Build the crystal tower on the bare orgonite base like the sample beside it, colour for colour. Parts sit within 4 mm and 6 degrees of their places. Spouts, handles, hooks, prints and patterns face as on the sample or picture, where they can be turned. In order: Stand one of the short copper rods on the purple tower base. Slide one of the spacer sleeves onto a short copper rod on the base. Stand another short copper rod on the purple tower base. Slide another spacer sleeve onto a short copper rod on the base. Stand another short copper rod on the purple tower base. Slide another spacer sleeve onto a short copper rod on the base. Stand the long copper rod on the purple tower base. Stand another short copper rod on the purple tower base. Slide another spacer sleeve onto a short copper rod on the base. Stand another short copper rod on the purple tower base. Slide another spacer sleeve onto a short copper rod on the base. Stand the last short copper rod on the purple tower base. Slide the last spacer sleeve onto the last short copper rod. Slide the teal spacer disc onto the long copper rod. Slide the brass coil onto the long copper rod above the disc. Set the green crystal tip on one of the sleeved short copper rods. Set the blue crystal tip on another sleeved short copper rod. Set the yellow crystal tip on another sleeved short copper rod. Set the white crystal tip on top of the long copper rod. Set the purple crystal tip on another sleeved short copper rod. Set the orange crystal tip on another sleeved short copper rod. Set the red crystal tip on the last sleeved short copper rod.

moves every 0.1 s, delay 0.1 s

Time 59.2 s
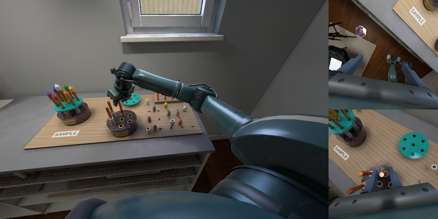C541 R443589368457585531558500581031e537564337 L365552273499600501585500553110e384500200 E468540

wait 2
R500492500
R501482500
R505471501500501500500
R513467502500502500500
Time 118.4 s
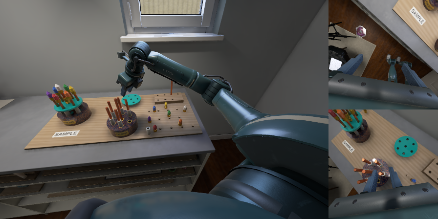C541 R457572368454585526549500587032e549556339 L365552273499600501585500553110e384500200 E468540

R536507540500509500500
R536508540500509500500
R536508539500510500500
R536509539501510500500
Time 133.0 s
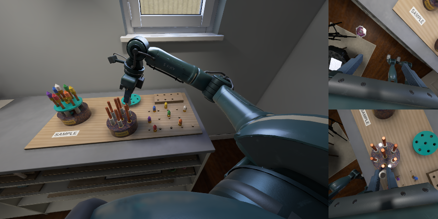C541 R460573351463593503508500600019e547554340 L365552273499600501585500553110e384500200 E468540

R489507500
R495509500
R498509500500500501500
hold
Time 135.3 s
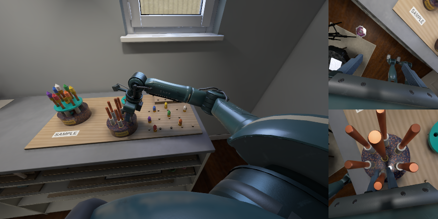C541 R456602352462593503508500600019e548567337 L365552273499600501585500553110e384500200 E468540

hold
hold
hold
hold
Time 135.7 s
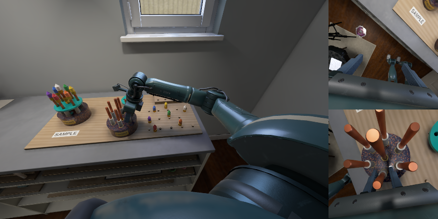C541 R456602352462593503508500600032e548567337 L365552273499600501585500553110e384500200 E468540

hold
R500490500
R500478500
R500464500
R499454501
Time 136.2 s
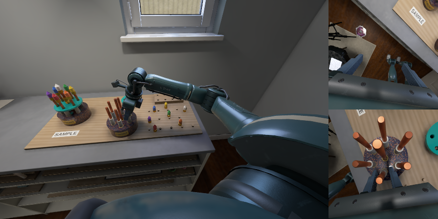C541 R456596352462593503508500600032e548565337 L365552273499600501585500553110e384500200 E468540

R499447501500501500500
R500448503499502500500
R501462509496507502500
R501481515493513505500
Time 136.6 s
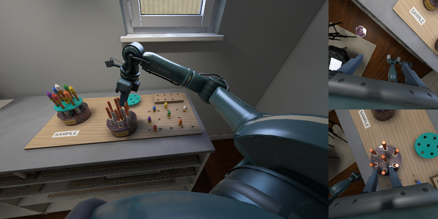C541 R456575353462592503510501599032e545555339 L365552273499600501585500553110e384500200 E468540

R502497519492516507500
R502505519492516507500
R501509518492516507500
R501510518491516507500
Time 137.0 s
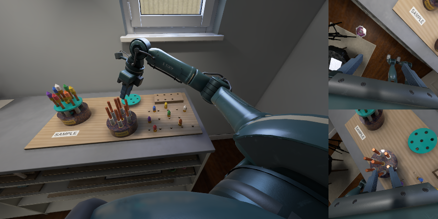C541 R456573360453589502531515594032e547555339 L365552273499600501585500553110e384500200 E468540

R501509518491516507500
R501508518492516506500
R501508517492516506500
R501508516492516507500
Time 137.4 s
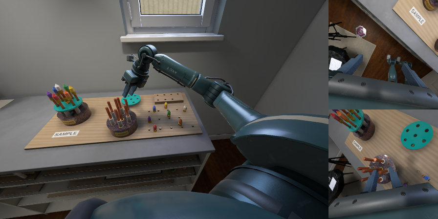C541 R457577367446584503550530582032e550559339 L365552273499600501585500553110e384500200 E468540

R502508517492516507500
R502508517492516507500
R501508517492516507500
R501508517491516506500
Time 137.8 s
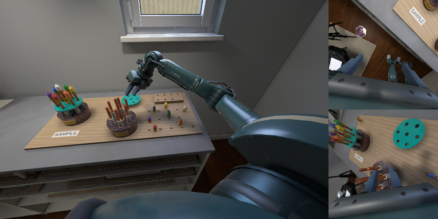C541 R457580374438578506563545564032e553563337 L365552273499600501585500553110e384500200 E468540

R501508517491516506500
R501507516492516507500
R502508517492517507500
R502508517492516507500
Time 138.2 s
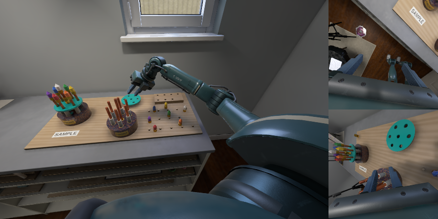C541 R458584381433573512570558541032e554566336 L365552273499600501585500553110e384500200 E468540

R502508518492516507500
R502509518492516506500
R503509518492516506500
R502509518492516507500
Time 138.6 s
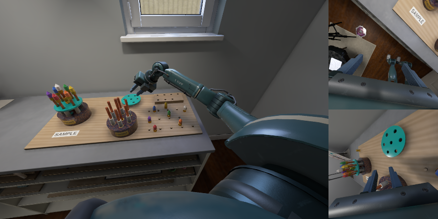C541 R459587389430568520571568517032e555569335 L365552273499600501585500553110e384500200 E468540

R502508518491516507500
R502509518491516507500
R503511519492516506500
R503515520492516506500
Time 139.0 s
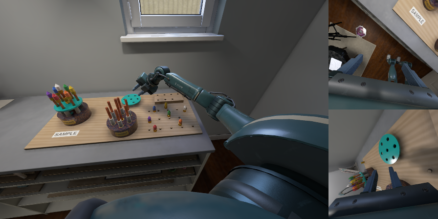C541 R460592398429564529564576489032e555573334 L365552273499600501585500553110e384500200 E468540

R503524519493514506500
R503533515494512505500
R502532508
R501525503
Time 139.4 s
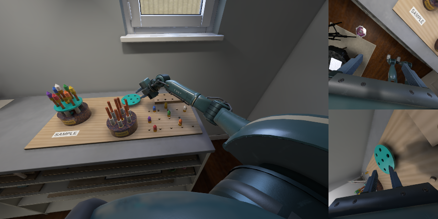C541 R461602404430562535555579472032e553576332 L365552273499600501585500553110e384500200 E468540

R500514500500500500500
hold
hold
hold
R496506502
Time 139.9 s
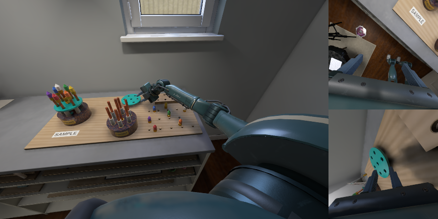C541 R461607404430562535555579472032e552579331 L365552273499600501585500553110e384500200 E468540

R492512504
R489515505
R489514505
R489512505
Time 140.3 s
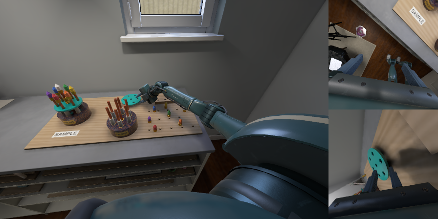C541 R458611406430562535555579472032e548579331 L365552273499600501585500553110e384500200 E468540

R490509505
R494505503
hold
hold
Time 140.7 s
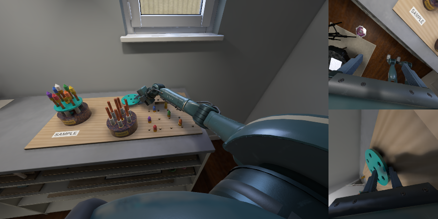C541 R455614408430562535555579472032e542579331 L365552273499600501585500553110e384500200 E468540

R500501500500500500468
hold
hold
hold
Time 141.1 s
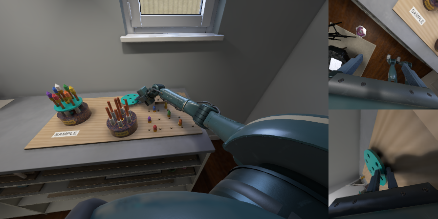C541 R455615407429562535555579472018e542579331 L365552273499600501585500553110e384500200 E468540

hold
hold
hold
hold
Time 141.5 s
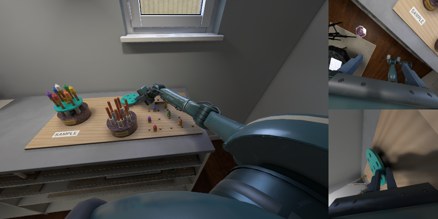C541 R454613408428559536553580473016e542580331 L365552273499600501585500553110e384500200 E468540

E509498
E532494
E562489
E584486
E584486
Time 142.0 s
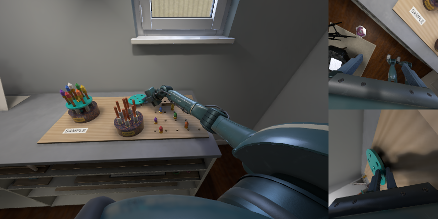C540 R473614411432559543550581468016e553580326 L370552287499600501590500544110e382501212 E474539

E562490
hold
hold
hold
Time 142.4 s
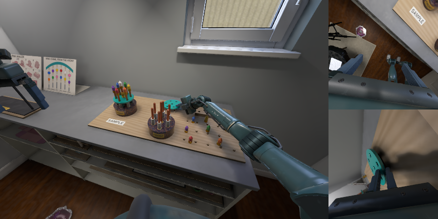C537 R527615411448559561538581455016e579581306 L393553322500600501599500516110e382502247 E491536

hold
hold
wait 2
Re502494503
Re506488505
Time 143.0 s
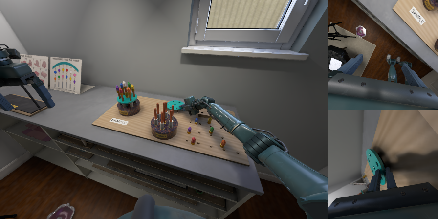C537 R530615411449559562538581454016e580581305 L394553324500600501599500514110e383502249 E492536

Re508483506
Re507482506
Re506482506
Re505482506
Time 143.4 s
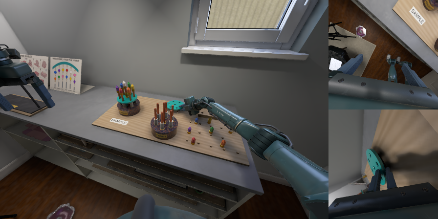C537 R530615411449559562538581454016e583576306 L394553324500600501599500514110e383502249 E492536

Re504482506
Re502483506
Re501483506
Re500482506
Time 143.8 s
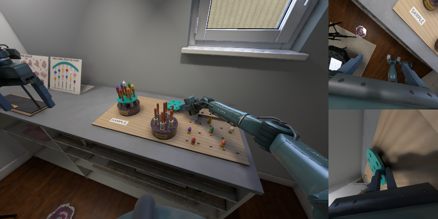C537 R530615411448559562537581454016e586568309 L394554324500600501599500514110e383502249 E492536

Re499483506
R502502499499500499500
R502497498502500502500
R502489498506499505500
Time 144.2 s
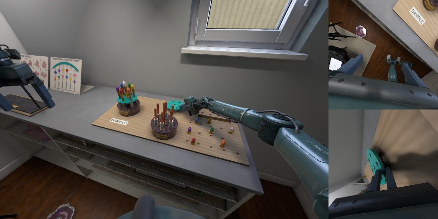C537 R530615411448558563537581455015e587565310 L394554324500600501599500514110e383502249 E492536

R502484497509499508500
R503479497511500510500
R503477497512500511500
R503475498513500511500
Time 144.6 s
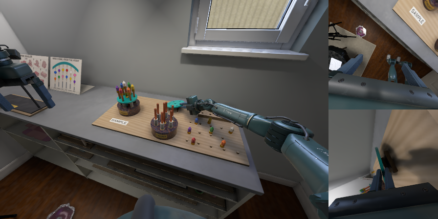C537 R530607410442542570527591468009e593569305 L394554324500600501599500514110e383502249 E492536

R503472498514501512500
R502469496515501512500
R501469492515502512500
R496468482513504510500
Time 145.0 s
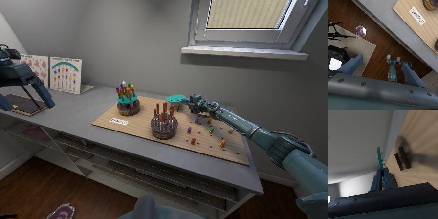C537 R531595408437514576509599489008e594584296 L394554324500600501599500514110e383502249 E492536

R489469471509506507500
R483472464505506504500e532475493
R482478463502506502500e529465500
R482483462500507500500e520468502
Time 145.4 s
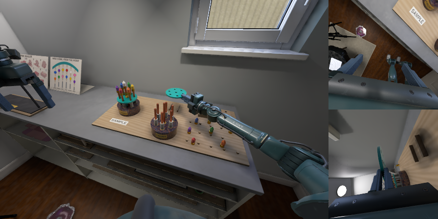C537 R526583396443500582500600500008e605576292 L394554324500600501599500514110e383502249 E492536

R481481459501508500500e512476502
R479479456501508500500
R478478455501508501500
R478478455500509501500
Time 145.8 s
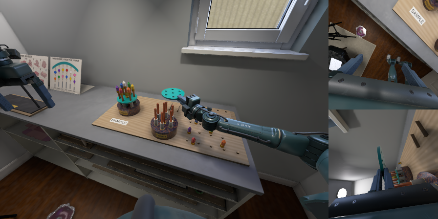C537 R518576379454501589501600499008e608569293 L394554324500600501599500514110e383502249 E492536

R478477455501509501500
R478479456501508500500e480509513
R478485458501508501500e475513515
R482494466501507501500e474514513
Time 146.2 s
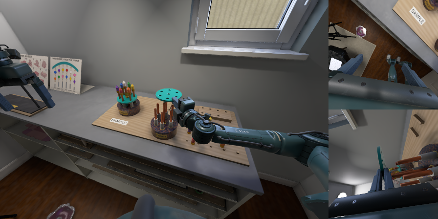C537 R511569362464501593501600499008e604571297 L394554324500600501599500514110e383502249 E492536

R489506480502504501500
R495511492
R499508498
hold
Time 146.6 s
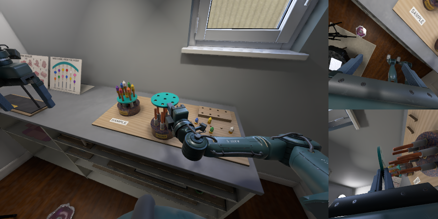C537 R506571352471501596501600499008e597576299 L394554324500600501599500514110e383502249 E492536

hold
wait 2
R499500501
R499502501
R499504501502499500500
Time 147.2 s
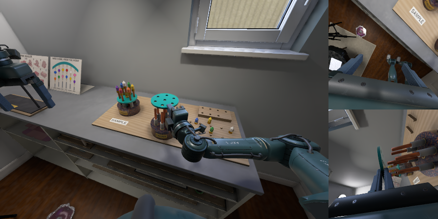C537 R506572352471500596500600500008e597576299 L394554324500600501599500514110e383502249 E492536

R499505501
R500506501
R500506500
R499505500
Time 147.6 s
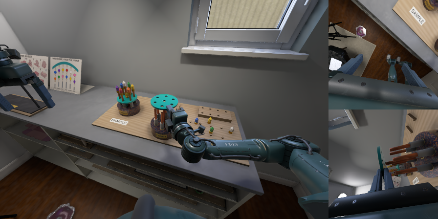C537 R506574353470499595500600501008e597577298 L394554324500600501599500514110e383502249 E492536

R499504500
R500505500
R500505500
R500505500
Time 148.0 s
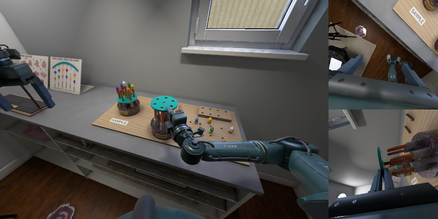C537 R505576353470499595500600501008e597579298 L394554324500600501599500514110e383502249 E492536

R500505500
R500505500
R500505500
R500505500501499501500
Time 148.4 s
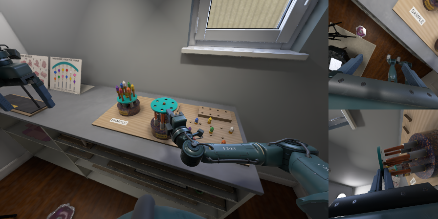C537 R505579353470499595500600501008e597580297 L394554324500600501599500514110e383502249 E492536

R500505500
R500505499
R500505499
R500505500
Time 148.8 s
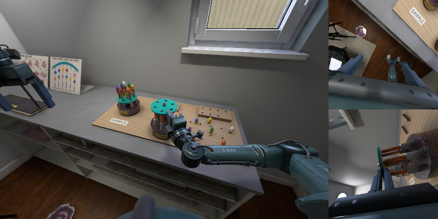C537 R505581353469499595500600501008e597581296 L394554324500600501599500514110e383502249 E492536

R499505500
hold
hold
hold
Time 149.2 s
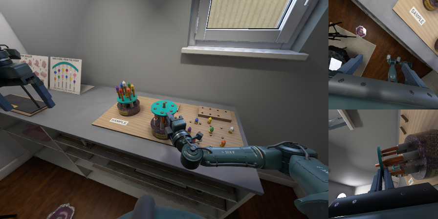C537 R505583353469499595500600501008e597582296 L394554324500600501599500514110e383502249 E492536

hold
hold
R499498500
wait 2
R499504500
R499510499e499501500
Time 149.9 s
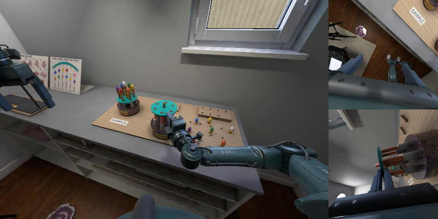C537 R505583353469499595500600501008e597582296 L394554324500600501599500514110e383502249 E492536

R499516499e499504498
R500517500e499505497
R500517499
R500515499
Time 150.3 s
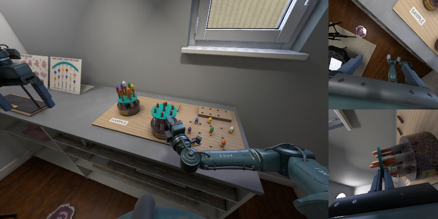C537 R505590353469499595500600501008e596583295 L394553324500600501599500514110e383502249 E492536

R499513499
R499511499
R500511499
R500510499
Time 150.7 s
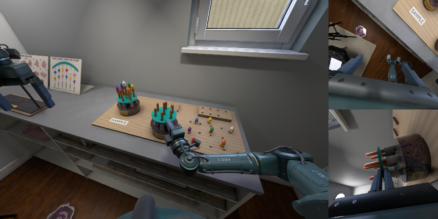C537 R505595353469499595500600501008e596586293 L394553324500600501599500514110e383502249 E492536

hold
R499502499
hold
hold
R500500500
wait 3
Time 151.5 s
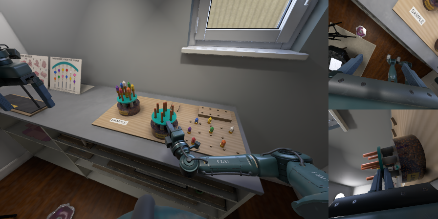C537 R505597353469499595500600501008e596586293 L394553324500600501599500514110e383502249 E492536

R500500500500500500524
hold
hold
hold
hold
